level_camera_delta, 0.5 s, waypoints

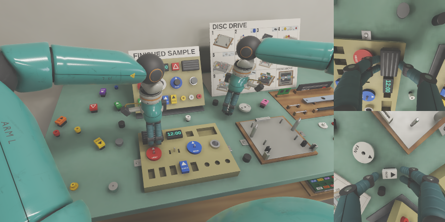R 253 483 570, -1 100 0, -50 0 -86, 45, tips 0 -31 145, 12 31 146, -12 30 146. L -38 467 408, 0 100 0, -20 0 98, 35, tips 0 27 145, 12 -25 147, -12 -26 147. Base. Camera 1319, 1 67 74, 100 -1 0

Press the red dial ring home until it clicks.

R499505500500500500483t500509500i500492500m500492500 L499504500500500500510t500504500i500495500m500496500 B500500500
